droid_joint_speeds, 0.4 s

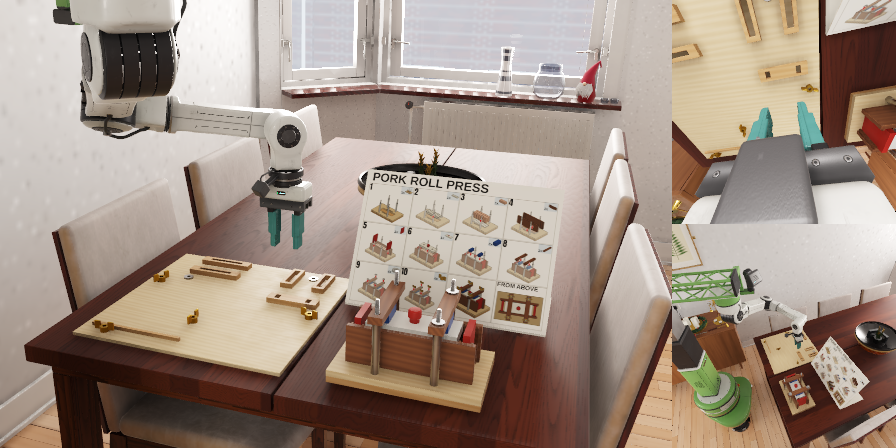R joints -64 71 102 101 -69 -82 -57, 742 60 161, 0 0 -100, 28 -96 0, 38. Torso joints 521. Base. Camera -343 -820 694, 77 54 -33, 58 -82 2

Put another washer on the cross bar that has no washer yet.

[-0.41, 0.04, 0.10, -0.27, -0.07, 0.20, 0.64, 0.60, 0.002, 0.000, 0.000, 0.000]
